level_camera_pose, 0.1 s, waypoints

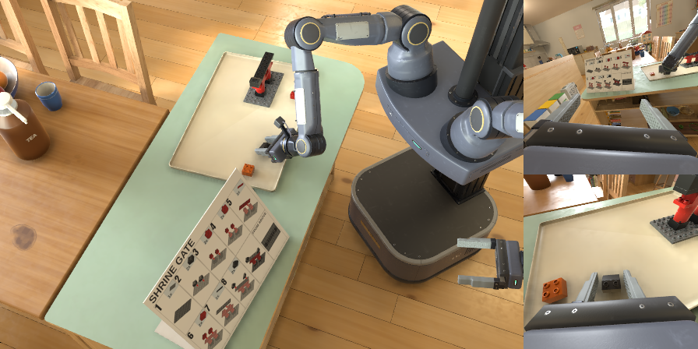R -96 1477 1092, -65 60 46, 58 0 82, 46. L 379 1235 560, -97 16 18, 23 33 92, 110. Base. Camera 2220, -6 83 55, 100 7 0
R476869523435560546558500582046 L595809390403516518523533592110 B500500500

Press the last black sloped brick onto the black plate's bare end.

R476870523435560546558500582006
